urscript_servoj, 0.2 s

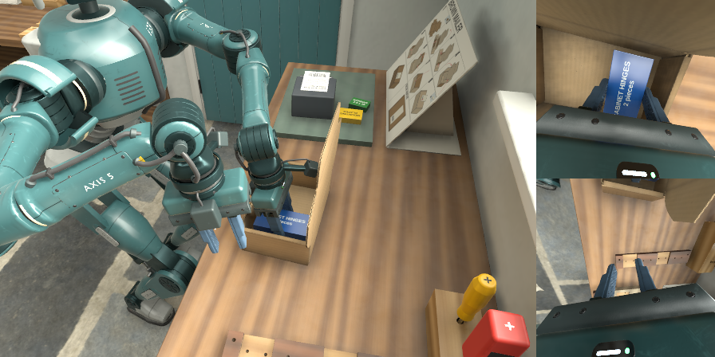R joints 96 63 -75 96 90 -101 -80, 489 -351 953, 18 2 -98, 91 38 17, 33. L joints 91 -20 -99 47 -96 80 -109, 515 -161 796, 22 2 -98, 4 -100 -1, 58. Torso joints 254. Base. Camera 688 -669 1430, -27 67 -69, 94 34 -4
servoj([1.6774, 1.0953, -1.3029, 1.6680, 1.5723, -1.7658, -1.3877]) # right
rq_move(178) # right
servoj([1.5799, -0.3563, -1.7242, 0.8171, -1.6712, 1.3925, -1.9024]) # left
rq_move(121) # left
set_torso([0.254])
set_base([0.000, 0.000, 0.0000])

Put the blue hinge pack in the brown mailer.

servoj([1.6768, 1.0961, -1.3028, 1.6690, 1.5719, -1.7643, -1.3876]) # right
servoj([1.5527, -0.3570, -1.7423, 0.8125, -1.6857, 1.3665, -1.8991]) # left
rq_move(135) # left
set_base([0.000, 0.000, 0.0001])
